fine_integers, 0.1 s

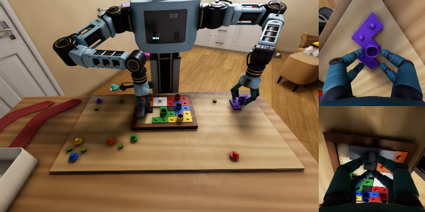R 364 -109 64, -1 4 -100, -99 -13 1, 12, tips 19 -14 130, 19 15 131, -19 6 127, -19 -6 127. L 329 367 52, 2 -3 -100, 71 71 0, 38, tips 19 27 131, 19 -27 131, -19 -27 131, -19 27 131. Base. Camera 881 -23 522, -74 -3 -67, 0 100 -4
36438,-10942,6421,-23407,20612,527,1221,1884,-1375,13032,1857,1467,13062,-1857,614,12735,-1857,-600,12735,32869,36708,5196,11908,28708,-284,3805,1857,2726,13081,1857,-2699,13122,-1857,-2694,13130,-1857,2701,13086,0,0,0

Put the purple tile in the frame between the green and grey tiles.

36318,-10931,5387,-23399,20601,519,0,1884,-393,12632,1857,-115,12347,-1857,-23,12452,-1857,36,12451,32861,36803,4519,11897,28703,-274,3877,1857,2739,13077,1857,-2769,13119,-1857,-2765,13127,-1857,2733,13083,-2,-3,1
